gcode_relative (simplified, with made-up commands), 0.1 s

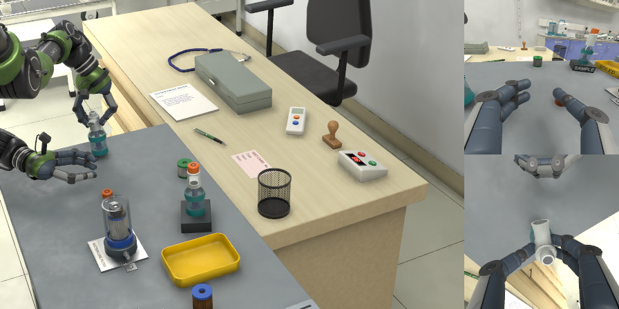R 476 144 107, -6 4 -100, -77 64 7, 18, tips 0 -16 142, 12 19 146, -12 20 146. L 386 19 56, 85 -49 -21, -50 -87 0, 35, tips 0 27 146, 12 -25 146, -12 -25 146. Camera -187 -1314 976, 51 67 -53, 79 -61 -1

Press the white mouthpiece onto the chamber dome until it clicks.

T1 G91 G1 X-0.2 Y0.1 Z-2.8 A0.0 B0.0 C0.0 S2.9
T2 G91 G1 X0.0 Y0.0 Z0.0 A0.0 B0.0 C0.0 S34.7
